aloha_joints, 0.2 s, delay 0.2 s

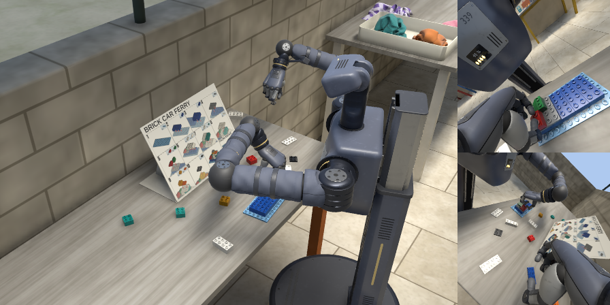R joints 88 95 -71 104 129 -91 -65, 359 -420 164, 0 0 -100, 18 98 0, 21, tips 17 22 106, 17 72 108, 7 44 74, -10 40 66, -21 39 60. L joints 88 5 -91 100 125 -95 -99, 292 -36 54, -2 0 -100, 97 -26 -2, 1, tips 17 -35 106, 18 -58 108, 6 -43 74, -10 -40 66, -21 -39 59. Torso joints 506. Base. Camera 71 1384 1177, 22 -79 -57, -96 -26 0
[1.532, 0.086, -1.591, 1.745, 2.186, -1.660, -1.720, 0.01, 0.017, -0.035, 0.106, 0.018, -0.058, 0.108, 0.006, -0.043, 0.074, -0.010, -0.040, 0.066, -0.021, -0.039, 0.059, 1.534, 1.666, -1.248, 1.822, 2.249, -1.591, -1.133, 0.21, 0.017, 0.022, 0.106, 0.017, 0.072, 0.108, 0.007, 0.044, 0.074, -0.010, 0.040, 0.066, -0.021, 0.039, 0.060, 0.506, 0.000, 0.000, 0.000]

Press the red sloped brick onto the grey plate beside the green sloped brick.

[1.504, 0.086, -1.612, 1.738, 2.153, -1.648, -1.735, 0.00, 0.019, -0.046, 0.098, 0.022, -0.042, 0.098, 0.006, -0.043, 0.071, -0.010, -0.040, 0.063, -0.020, -0.039, 0.056, 1.534, 1.664, -1.248, 1.819, 2.248, -1.592, -1.133, 0.21, 0.017, 0.023, 0.106, 0.017, 0.072, 0.108, 0.007, 0.044, 0.074, -0.010, 0.040, 0.066, -0.021, 0.039, 0.060, 0.506, 0.000, 0.000, 0.000]
